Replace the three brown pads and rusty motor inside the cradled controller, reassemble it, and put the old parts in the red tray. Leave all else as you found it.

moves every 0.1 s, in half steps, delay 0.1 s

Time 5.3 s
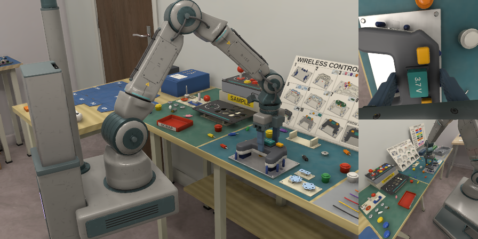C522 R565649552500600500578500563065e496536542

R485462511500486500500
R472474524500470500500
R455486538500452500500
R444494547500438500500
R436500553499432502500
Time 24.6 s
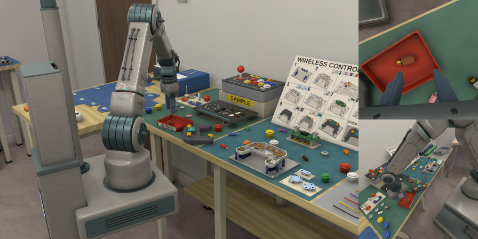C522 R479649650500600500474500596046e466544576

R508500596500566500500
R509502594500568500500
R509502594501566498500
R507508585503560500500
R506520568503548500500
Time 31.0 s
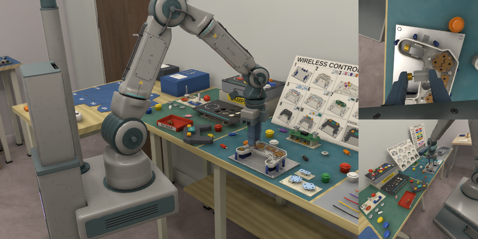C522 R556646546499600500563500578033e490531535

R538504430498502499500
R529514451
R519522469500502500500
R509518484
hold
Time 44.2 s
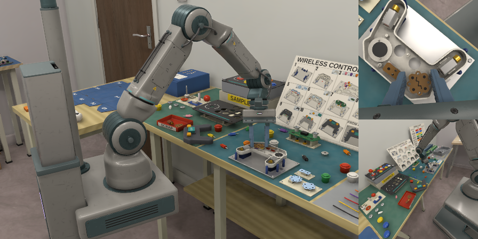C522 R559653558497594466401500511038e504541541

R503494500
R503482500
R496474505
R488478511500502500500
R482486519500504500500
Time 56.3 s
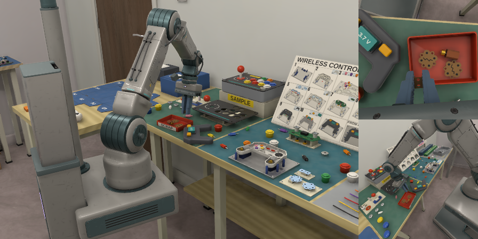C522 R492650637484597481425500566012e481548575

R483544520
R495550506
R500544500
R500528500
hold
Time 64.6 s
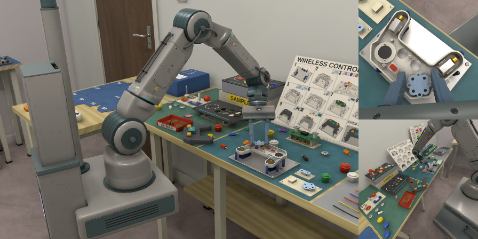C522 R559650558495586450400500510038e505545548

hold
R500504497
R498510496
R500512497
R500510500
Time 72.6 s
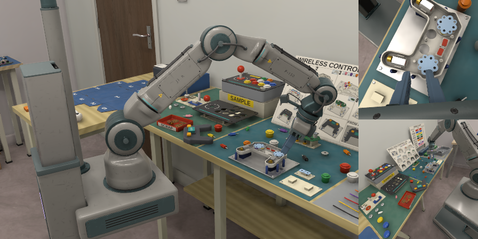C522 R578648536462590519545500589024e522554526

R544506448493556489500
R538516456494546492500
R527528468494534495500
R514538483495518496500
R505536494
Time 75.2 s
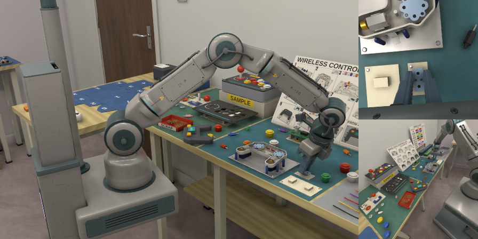C522 R588660525478594527578500563016e527559522

R500478500
R499458502
R495450506501500498500
R491454513503500497500
R476468535504500495500
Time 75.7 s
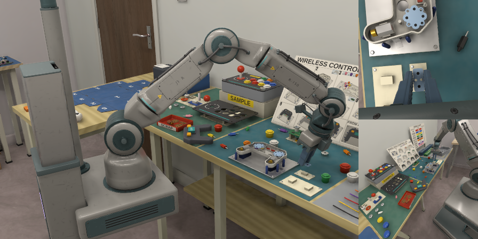C522 R587651526479594527578499563016e522554523

R461482559506500492500
R447494581509500487500
R441498589510500485500
R439500587512500486500
R444502581510500488500
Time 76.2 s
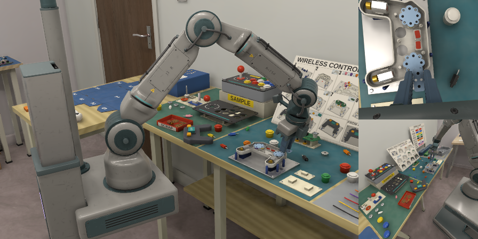C522 R574648546490593535577485562016e509542527

R458510562508500491500
R472514542505498494500
R488512521
hold
hold
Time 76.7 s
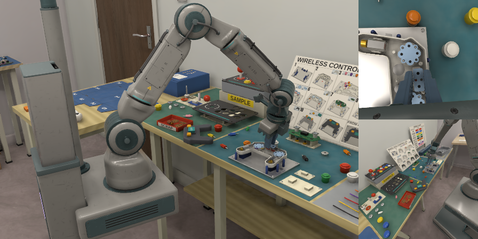C522 R567651556494592539576479562016e504539529

hold
hold
R500506500
R500510500502502501500
R500510500
R500508500500500500500
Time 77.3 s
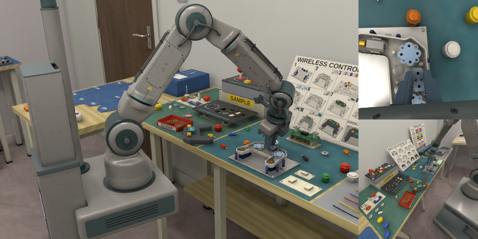C522 R567652556494592539576479561016e505539529

hold
R500502500500500500505
hold
hold
hold
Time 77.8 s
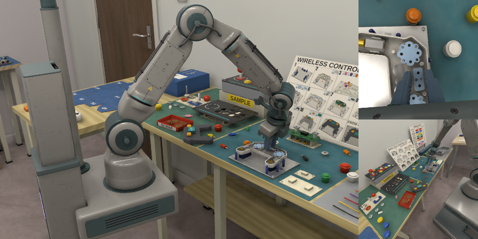C522 R567653556494592539576479561021e506540529

hold
hold
hold
hold
hold
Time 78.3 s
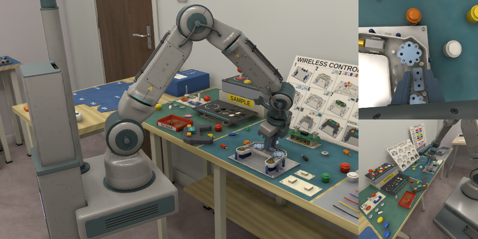C522 R567653556494592539576479561021e506540529

R508480506498500499500
R520462514494500498500
R541466532487500497500
R562484547481500497503
R579496559477500496500
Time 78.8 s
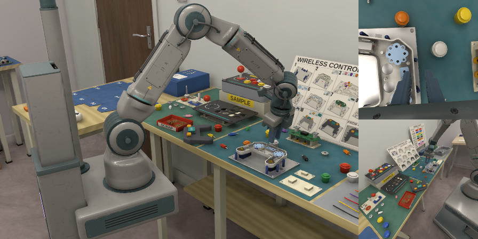C522 R575647562495595531576483563025e506541535

R584500561474502496500
R586500565474504496500
R588502567474504496500
R582502561475502495500
R573506554478502495500
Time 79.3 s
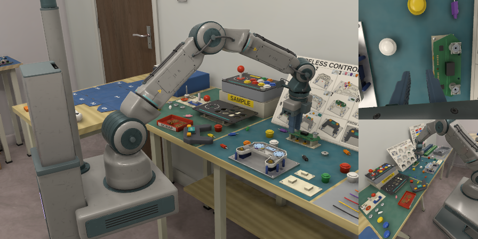C522 R597647578498600508577496564024e518560553

R553514540485502496500
R535522524491502498500
R517514511496502499500
hold
R500498500
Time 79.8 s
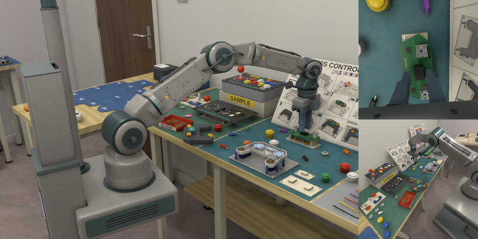C522 R606651585499600500578500563024e524573558

hold
hold
R500500500
R500504500
R503514500
R503520500
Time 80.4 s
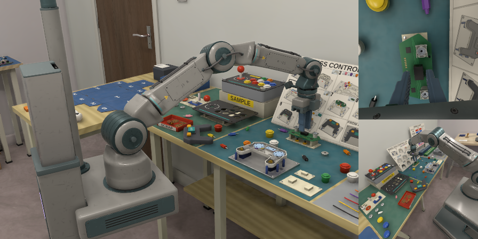C522 R606651584500600500578500563024e524573558

R502518501
R500512500
hold
hold
R500498500500498500483
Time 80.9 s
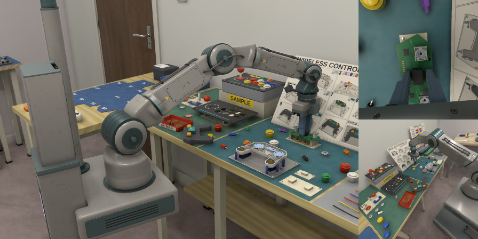C522 R606655584500600500578500563024e525574559

hold
R500500500
hold
R500496500
R500480500
R500462500
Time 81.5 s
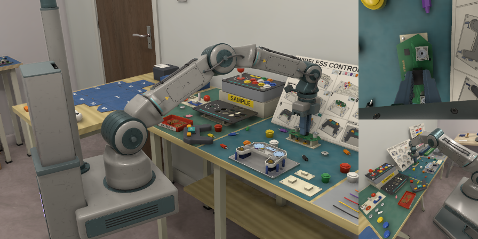C522 R606654585500600500577500563015e524574558

R498450499
R497450497
R488454490
R476464479
R456474465
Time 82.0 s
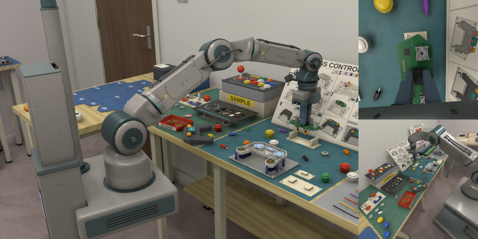C522 R604642583500600500577500563015e521566557

R439486451500502500500
R426494442
R421498438
R418500436
R418500436
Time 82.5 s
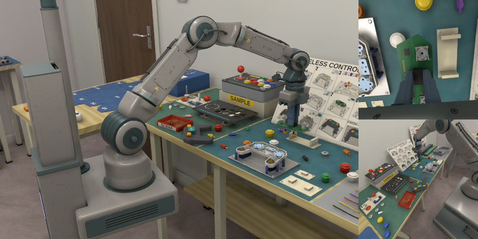C522 R587640569501600500578499563015e505546550

R418500436
R424502438
R436512448
R453522463
R476534479
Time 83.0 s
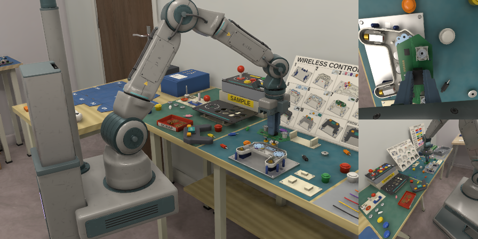C522 R568641554501600500578499563015e494535542

R492538494
R500526500
hold
hold
R500500500
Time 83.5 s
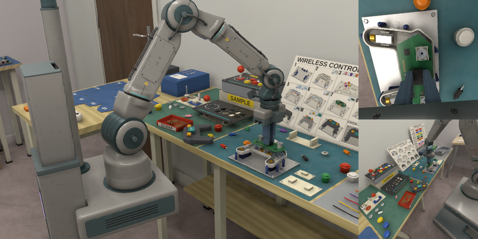C522 R566647552500600500578500563015e495536543

R500502500
R500514500500498500500
R500526500
R500526500
R500516500
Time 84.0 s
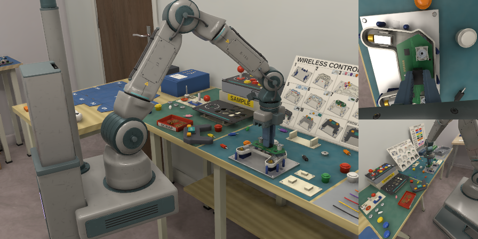C522 R566651552500600500577500563015e497538544

hold
R500502500
hold
hold
R500502500500500500510
hold
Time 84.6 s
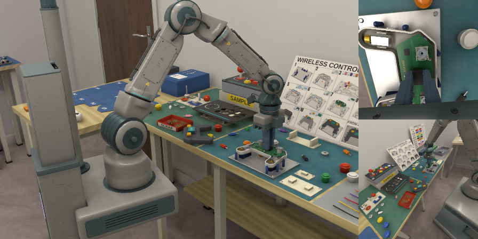C522 R566652552500600500577500563025e498538544

R500502500
hold
R499488502
R496466502500496500500
R484458513500482500500
R464470530500462500500
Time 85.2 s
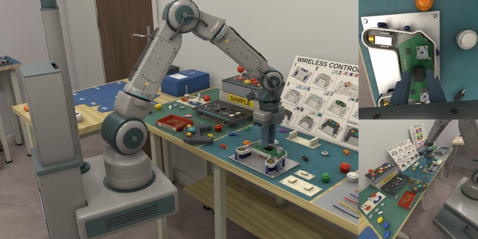C522 R564647553500600500574500567025e494536543

R450488544500446500540
R440496549500436500540
R439498550500434500540
R439500550500434500517
R439500550499434502500
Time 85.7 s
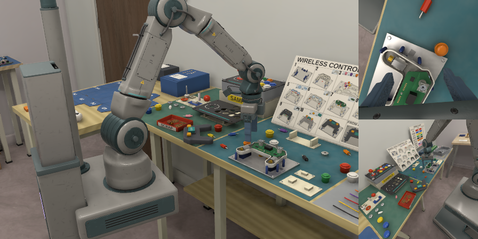C522 R549645566501600500527500596082e485531541

R438500552499434502500
R438500552500434500500
R439500550502434501500
R437500549502434501500
R439500550500434500500
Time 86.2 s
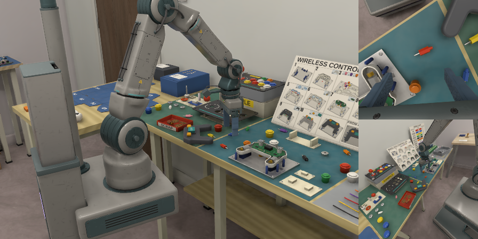C522 R533645579500600500466500594082e479528540

R438500552500434500500
R438500552499434502500
R439500550499434502500
R439500550500434500500
R438500552500434500500
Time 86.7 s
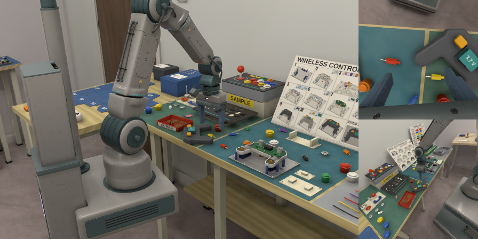C522 R516645593500600500418500557082e475527542

R438500552500434500500
R440504549500436500500
R448512543500444500500
R460524534500456503500
R475536521500472503500
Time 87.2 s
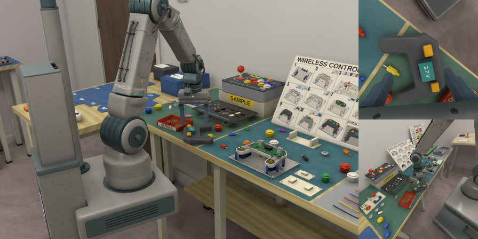C522 R501648605500600500400500507082e474529546

R489532509500486500500
R495518503
hold
hold
hold
R500512500
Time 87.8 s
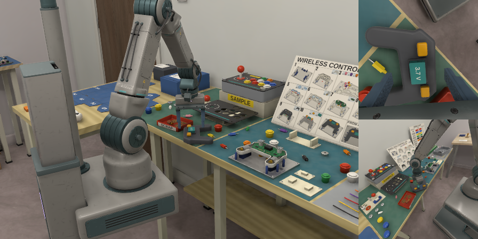C522 R500652606500600500400500501082e476530549

R500526500500502500500
R500534500e505510522
R500530500
R500524497
R501518498500500500468
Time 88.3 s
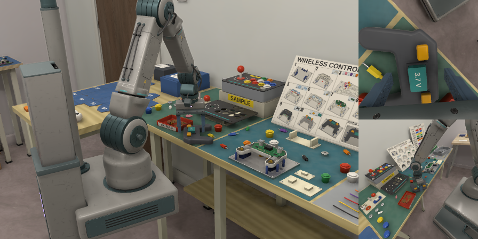C522 R500659606500600500400500502082e478533554

R501510498
R500504500
hold
R500500500
R500478500
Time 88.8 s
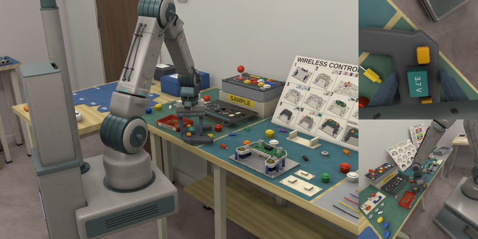C522 R500660606500600500400500502065e478533554

R500452500
R503434497500502500500
R507432495500508500500
R519440484500520500500
R532450472500534500500
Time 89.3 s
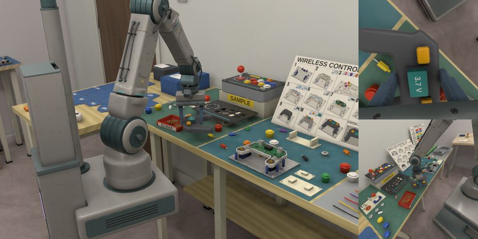C522 R502646604500600500400500509065e472528545

R548470459502552501500
R560488451500564500500
R564498447500568500500
R564500447500568500500
R564500447500570500500
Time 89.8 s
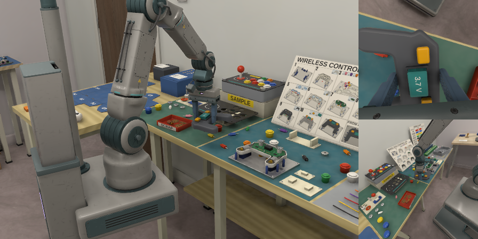C522 R517642592499600500420499560065e473526540

R565500448498570499500
R565498448498568499500
R565498445500568500500
R565500445501568498500
R564500447501568498500
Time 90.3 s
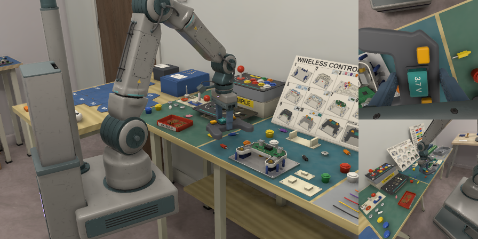C522 R534642578500600500472500596065e478527539

R564500447500568500500
R564500447500568500500
R564500447498568499500
R564498447498570499500
R564498447500570500500
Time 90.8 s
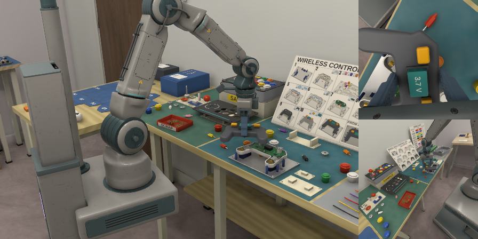C522 R551642564500600500535500594065e485530540

R564500447500568500500
R558506450500562500500
R550514456498554499500
R533528473500536497500
R516536487501516498500
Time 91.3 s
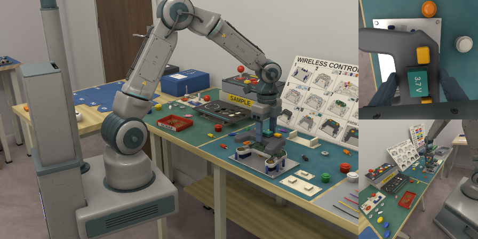C522 R565645552500600500577500564065e494535542

R503528497500504500500
hold
hold
hold
R500506500
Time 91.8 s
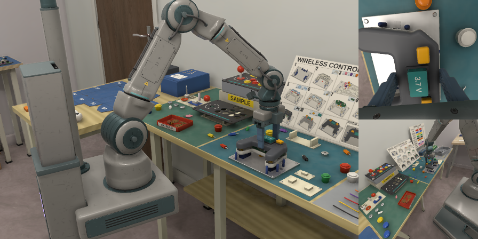C522 R565648552500600500578500563065e496536543

R500512500
R500516500
R500514500
R500514500
R501516498
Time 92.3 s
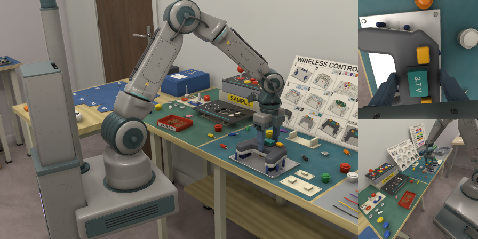C522 R565651552499600500578501563065e497538543

R500522500
R500528500
hold
hold
R500532500
R500534500
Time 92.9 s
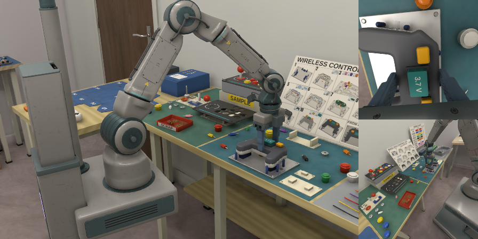C522 R565651552499600500578500563065e498538543

R500538500
R501540498
hold
hold
R500532500
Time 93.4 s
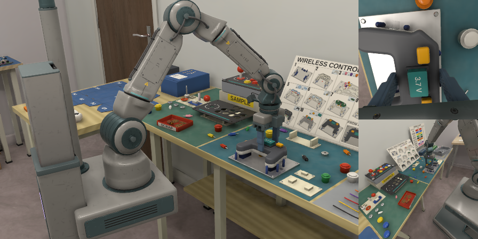C522 R565651552500600500578500563065e498538544

R500524500
R500518500
R500510500
R501502498
R501496498
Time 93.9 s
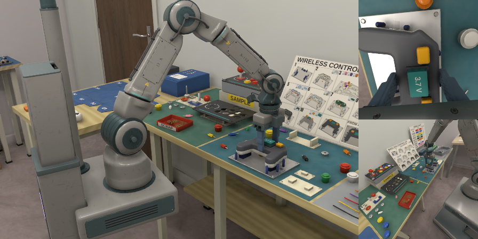C522 R565651552500600500578500563065e497538543

hold
R501494498
hold
hold
R501496498
R501498498500500500517
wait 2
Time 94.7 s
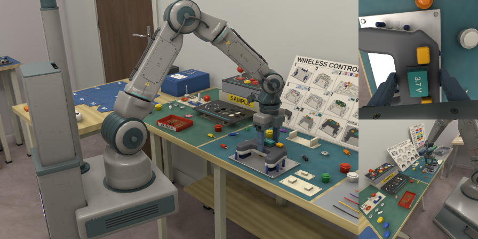C522 R566651552500600500578500563082e497537543

R499502502
R499498502
R499474502
R500448500
R498428499
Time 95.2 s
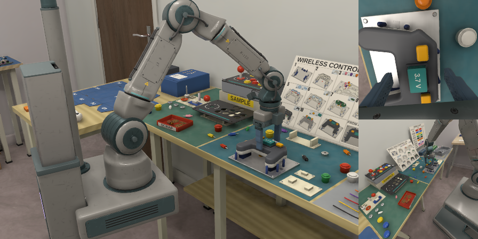C522 R566645552500600500578500563082e494536542

R498422499
R500430500
R500446500
R500472500
R500490500
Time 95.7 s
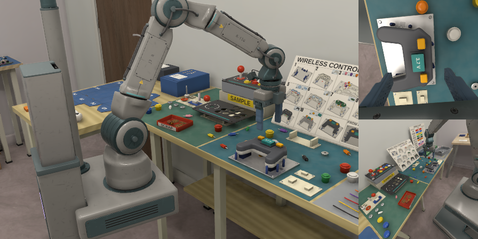C522 R565630552500600500578500563082e488531539

hold
hold
hold
hold
hold
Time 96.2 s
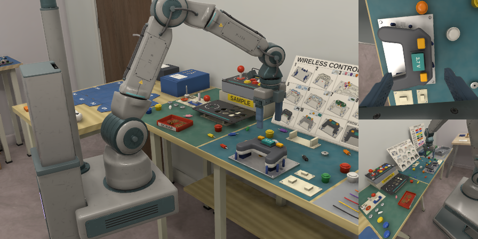C522 R565630552500600500578500563082e488531539

hold
hold
hold
hold
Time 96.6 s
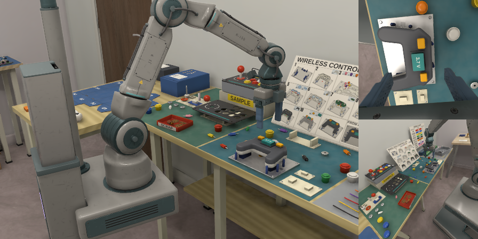C522 R565630552500600500578500563082e488531539

hold
hold
hold
hold
hold
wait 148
done
